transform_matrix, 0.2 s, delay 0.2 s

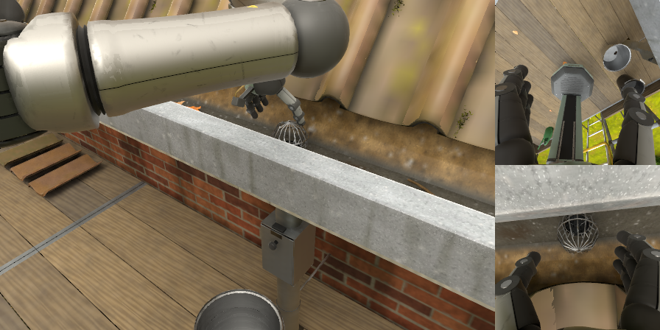R 523 -588 933, 25 -31 -92, 74 67 -3, 106, tips 0 -63 145, 23 61 147, 0 61 147, -23 61 147. L 559 -27 1086, 0 0 -100, 0 -100 0, 126, tips 0 76 145, 23 -74 147, 0 -74 147, -23 -74 147. Camera -295 -461 1352, 82 -4 -57, -9 -99 -6
right matrix: -0.625 0.740 0.249 0.523 0.670 0.672 -0.315 -0.588 -0.400 -0.030 -0.916 0.933; gripper: 0.106; thumb: 0.000 -0.063 0.145; index: 0.023 0.061 0.147; middle: 0.000 0.061 0.147; ring: -0.023 0.061 0.147
left matrix: 1.000 0.000 -0.003 0.559 0.000 -1.000 0.002 -0.027 -0.003 -0.002 -1.000 1.086; gripper: 0.126; thumb: 0.000 0.076 0.145; index: 0.023 -0.074 0.147; middle: 0.000 -0.074 0.147; ring: -0.023 -0.074 0.147

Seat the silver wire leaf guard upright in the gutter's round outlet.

right matrix: -0.609 0.741 0.283 0.509 0.655 0.671 -0.347 -0.572 -0.447 -0.026 -0.894 0.967; gripper: 0.107; middle: 0.000 0.062 0.147
left matrix: 1.000 0.000 -0.002 0.559 0.000 -1.000 0.001 -0.027 -0.002 -0.001 -1.000 1.086
